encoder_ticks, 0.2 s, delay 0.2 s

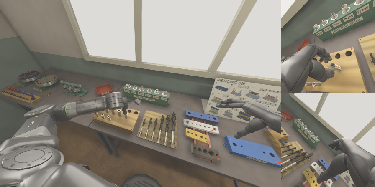R joints 90 85 -78 136 -101 42 -150, 385 -208 314, 24 29 -93, 81 46 36, 96, tips 15 -12 123, 21 106 124, 4 106 125, -13 107 122, -28 104 102. L joints 43 60 -54 129 32 -93 80, 407 273 128, 0 0 -100, -92 -40 0, 29, tips 15 -25 124, 24 -69 126, 6 -69 125, -10 -40 66, -22 -39 60. Torso joints 373. Base. Head 21 41. Camera 70 30 626, 70 28 -65, 36 -93 0
3068,3012,1161,3593,904,2527,347,96,15,-12,123,21,106,124,4,106,125,-13,107,122,-28,104,102,2541,2728,1436,3519,2416,985,2958,29,15,-25,124,24,-69,126,6,-69,125,-10,-40,66,-22,-39,60,373,0,0,2048,2291,2512

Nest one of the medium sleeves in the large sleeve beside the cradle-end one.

3068,3012,1161,3593,904,2527,347,96,15,-12,123,21,106,124,4,106,125,-13,107,122,-28,104,102,2509,2725,1420,3502,2377,1018,2968,20,15,-29,124,24,-62,126,6,-64,125,-10,-40,66,-21,-39,60,373,0,0,2048,2293,2511
